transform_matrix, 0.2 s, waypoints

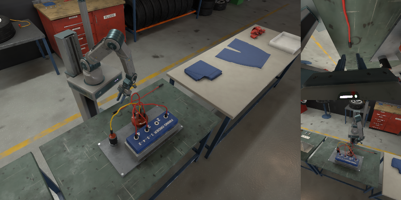R 320 -9 109, -14 -56 -82, 97 -23 0, 32. Base. Camera 1021 -712 1117, -36 60 -71, 84 54 4
matrix: 0.191 0.972 -0.137 0.320 0.793 -0.235 -0.562 -0.009 -0.578 -0.001 -0.816 0.109; gripper: 0.032
base: 0.000 0.000 0.000

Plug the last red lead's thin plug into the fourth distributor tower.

matrix: 0.191 0.972 -0.137 0.316 0.793 -0.235 -0.562 -0.022 -0.578 -0.001 -0.816 0.084
